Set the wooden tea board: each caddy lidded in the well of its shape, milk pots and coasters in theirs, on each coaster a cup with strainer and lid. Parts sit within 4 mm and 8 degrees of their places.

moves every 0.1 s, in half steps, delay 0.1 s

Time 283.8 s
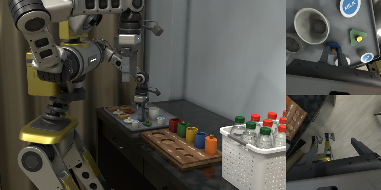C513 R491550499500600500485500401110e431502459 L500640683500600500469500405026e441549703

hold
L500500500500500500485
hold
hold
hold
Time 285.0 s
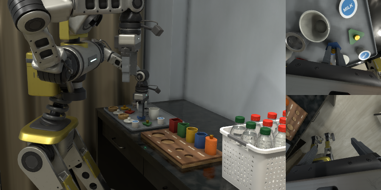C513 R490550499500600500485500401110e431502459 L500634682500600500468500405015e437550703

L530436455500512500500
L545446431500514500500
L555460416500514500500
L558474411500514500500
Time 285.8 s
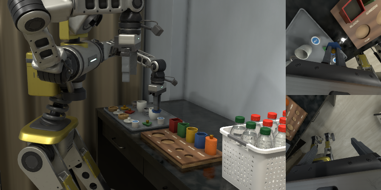C513 R491550499500600500485500401110e431502459 L522618650500600501450501414015e472548699

L560486410498514499500
L560486410498514499500
L558486408500516500500
L557486410500516500500
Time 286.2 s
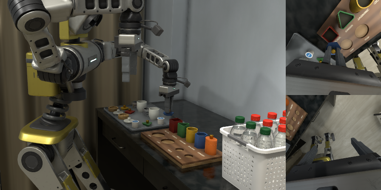C513 R491550499500600500485500401110e431502459 L535615630500600500441500420015e493545686

L560486410498514499500
L560486410498514499500
L560484410500514500500e562490414
L558486411500514500500e554490410
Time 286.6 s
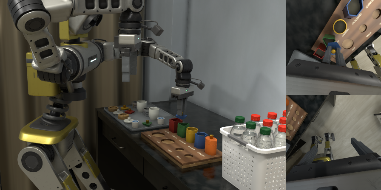C513 R491550499500600500485500401110e431502459 L548612610499600500432500427015e508544668

L560492410498514499500
L557500413498514499500
L549514424500516497500
L538528441500514497500
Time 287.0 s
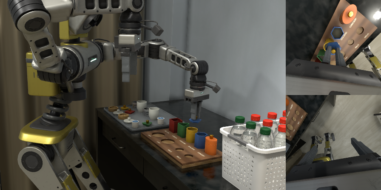C513 R491550499500600500485500401110e431502459 L560612592499600500424500434015e517545648

L524534466500512497500
L512532484500510500500
L505520496
hold
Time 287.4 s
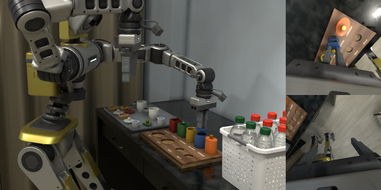C513 R491550499500600500485500401110e431502459 L563618586499600500420499440015e519549641

hold
hold
hold
L499504502
L500510503
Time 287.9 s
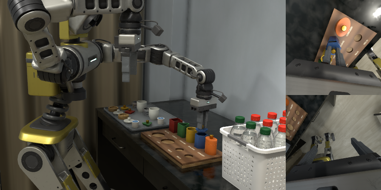C513 R491550499500600500485500401110e431502459 L563619587500600500420500440015e519549641

L500514503
L500514500
L498514499
L500512500
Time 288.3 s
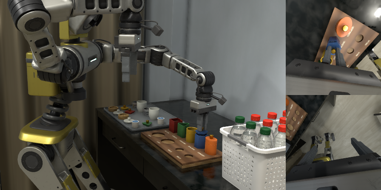C513 R491550499500600500485500401110e431502459 L563622587499600500420500440015e519551641

L500510500
L500508500
hold
hold
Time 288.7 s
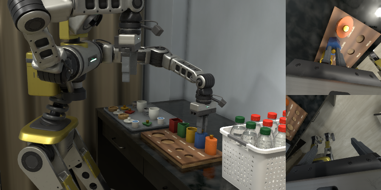C513 R491550499500600500485500401110e431502459 L563623587500600500420500440015e519551641

hold
L500500500500500500511
hold
hold
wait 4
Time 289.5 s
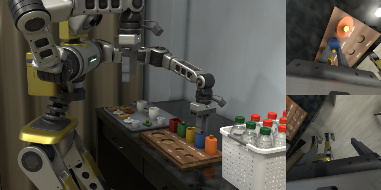C513 R491550499500600500485500401110e431502459 L563623587500600500420500440026e519551641

hold
L499480502
L495460506
L484454528
L470464552
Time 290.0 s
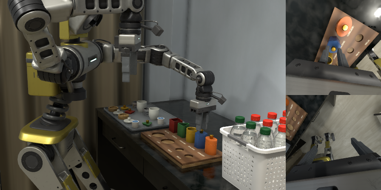C513 R491550499500600500485500401110e431502459 L563618588500600500420500440026e518548645

L457478575
L447492588500500500500
L445502594
L444508596
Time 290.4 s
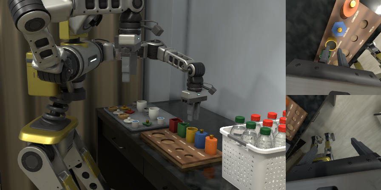C513 R491550499500600500485500401110e431502459 L553614605501600500420500440026e510545665

L445508594e441492586
L445506594
L445506594
L444508596
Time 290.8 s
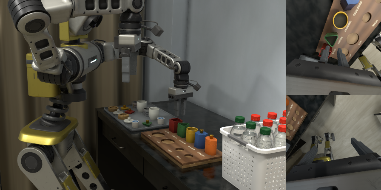C513 R490550499500600500485500401110e431503460 L541615625501600500420500440026e496545684

L444508596
L445508594
L445506594
L445508594
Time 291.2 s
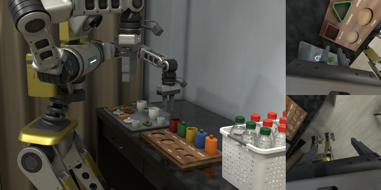C513 R491550499500600500485500401110e431503460 L528617646500600500420500440026e475547697

L447508595
L445506594
L445506594
L445508594
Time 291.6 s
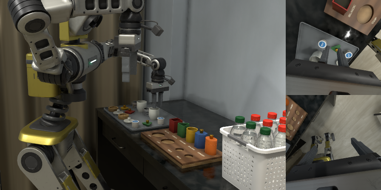C513 R491550499500600500485500401110e431503460 L516618666500600500420500440026e453550703

L445508594
L445506594
L445506594
L445506594e427508487
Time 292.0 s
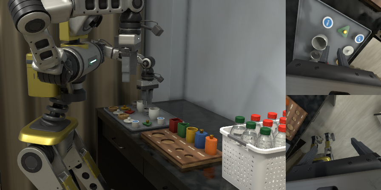C513 R491550499500600500485500401110e431503460 L504620687500600500420500440026e433550702

L445506594
L446508592
L445508594
L445508594e464506488
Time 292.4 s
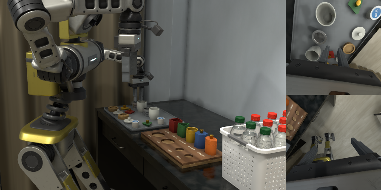C513 R491550499500600500485500401110e431502459 L492621707500600500420500440026e421551699

L445510594e469508488
L448512591e479506491
L452516582
L460524568
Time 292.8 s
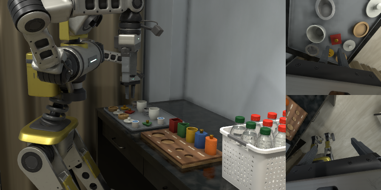C513 R491550499500600500485500401110e431502459 L480624727500600500420500440026e416552698

L473528548
L486528527
L494518511
L498506503
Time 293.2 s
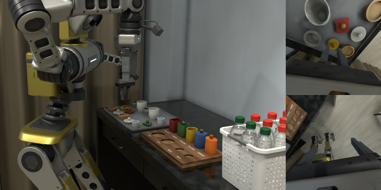C513 R491550499500600500485500401110e431502459 L475629736500600500420500440026e418553698

hold
hold
hold
L500512500
L500526500
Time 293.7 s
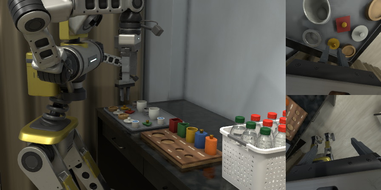C513 R491550499500600500485500401110e431502459 L475631736500600500420500440026e418553698

L500536500e510516503
L500538500
L500532500
L500522500
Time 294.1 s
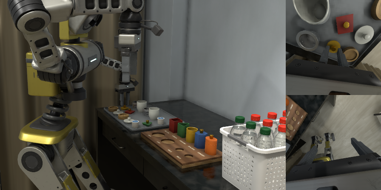C513 R491550499500600500485500401110e431502459 L475638736500600500420500440026e420556699

L500512500
L500506500
hold
hold
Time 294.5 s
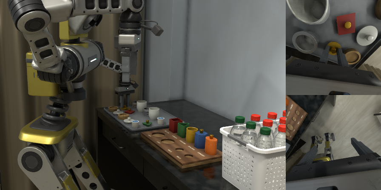C513 R491550499500600500485500401110e431502459 L475640736500600500420500440026e420556699

hold
L500500500500500500485
hold
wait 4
L500484500
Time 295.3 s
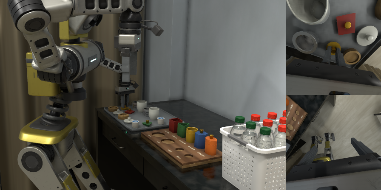C513 R491550499500600500485500401110e431502459 L475640736500600500420500440015e420556699

L501466498
L506448489e484490495
L514436475e485488496
L529438449e490486497
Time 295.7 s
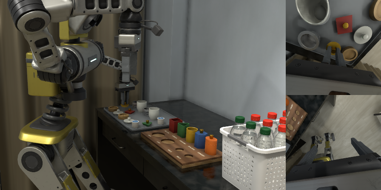C513 R491550499500600500485500401110e431502459 L476630734500600500420500440015e417553698

L545450426e496490499
L554468413
L556482407
L558488406
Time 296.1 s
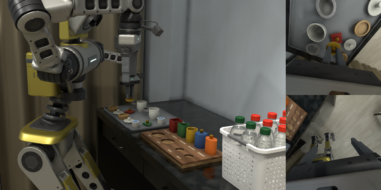C513 R491550499500600500485500401110e431502459 L486622719500600501420500440015e419551699

L555492406e536500512
L555492406e550504513
L558492406e557502514
L558492406e567496514
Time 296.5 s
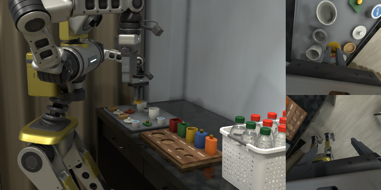C513 R491550499500600500485500401110e431502459 L498620698500600501420500440015e429551702

L558492406e574494512
L556494404e582496508
L558492406
L556492407
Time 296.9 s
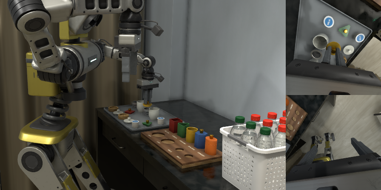C513 R491550499500600500485500401110e431502459 L510619677500600501420500440015e448550703

L556492404
L556492404
L556492407
L556492407
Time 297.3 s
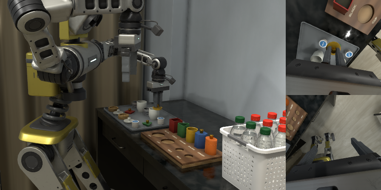C513 R491550499500600500485500401110e431502459 L523617657500600501420500440015e470547699

L558490406e597484453
L558492406
L558490406
L555492406
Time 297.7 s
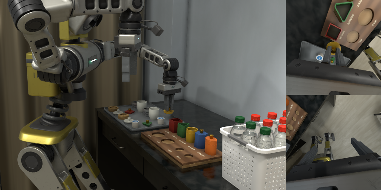C513 R491550499500600500485500401110e431502459 L536615636500600501420500440015e492545687

L555492406
L558496406
L556498407
L549504419
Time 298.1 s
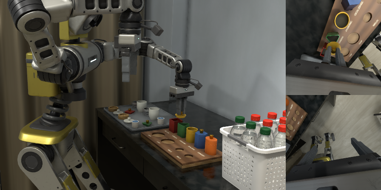C513 R491550499500600500485500401110e431502459 L548614616499600500420500440015e507545670

L540512435e537504435
Re501500498 L526520457e524506453
L514526475e512510474
L507518490
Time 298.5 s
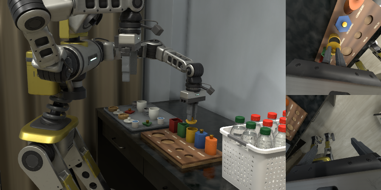C513 R491550499500600500485500401110e431503459 L556618603500600500420500440015e513547659

hold
hold
hold
hold
L499506502
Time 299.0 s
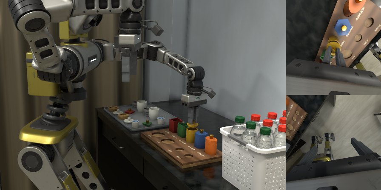C513 R491550499500600500485500401110e431502459 L556618603500600500420500440015e514547659

L499510502
L499514502
L500514500
L500514500
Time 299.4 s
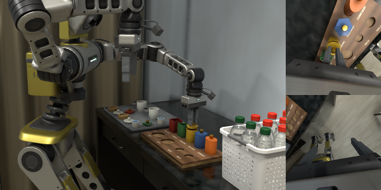C513 R491550499500600500485500401110e431502459 L556621603500600500420500440015e514548658

L502512501
L500510500
L500508500
hold
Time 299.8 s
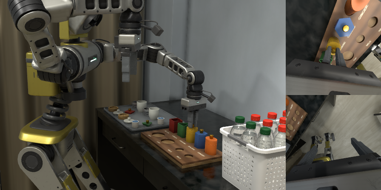C513 R491550499500600500485500401110e431502459 L556623603500600500420500440015e514549658

hold
hold
L500502500500500500511
hold
hold
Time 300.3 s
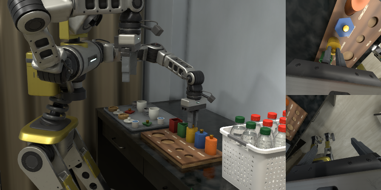C513 R491550499500600500485500401110e431502459 L556624603500600500420500440026e514549658

hold
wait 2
L500480500
L498460503
L489450517500502500500
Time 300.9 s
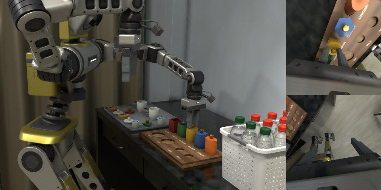C513 R491550499500600500485500401110e431502459 L556621603500600500420500440026e513547659

L474454533
L458470554500502500500
L448490571500504500500
L442508579499504502500
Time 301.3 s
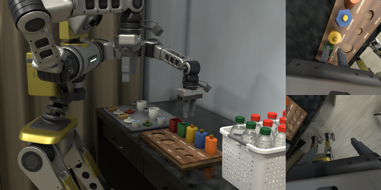C513 R491550499500600500485500401110e431502459 L549613612501600500419500441026e506544672

L442516579499504502500
L441522576502504501500
L441522576502504501500
L441522576500506500500
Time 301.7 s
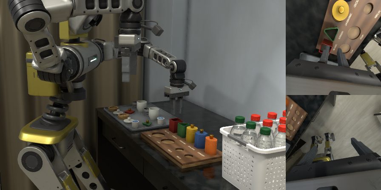C513 R491550499500600500485500401110e431502459 L536616629500600500417500444026e492546687

L443522577
L443522577502504501500
L443522577502504501500
L441522576499504502500
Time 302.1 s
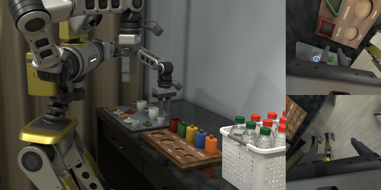C513 R491550499500600500485500401110e431502459 L524621645500600500415500447026e474548698

L443524574499504502500
L447524568502504501500
L458524558502504501500
L470524542500504500500
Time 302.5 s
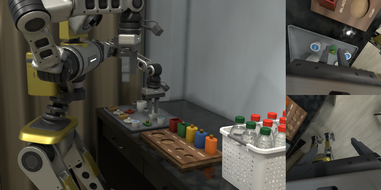C513 R490550499500600500485500401110e431502459 L512626661500600500414500449026e456549703

L481522528
L490512513e487504500
L498504503e493506500
hold
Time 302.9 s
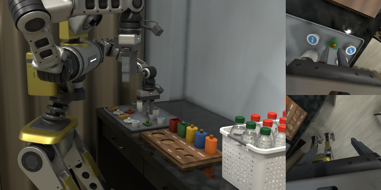C513 R491550499500600500485500401110e431503459 L508630666500600500413500451026e452549703

hold
hold
L500512500
L500526500
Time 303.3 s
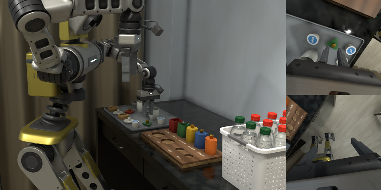C513 R491550499500600500485500401110e431503459 L508630666500600500413500451026e452549703

L500536500
L500538500
L500532500
L500522500
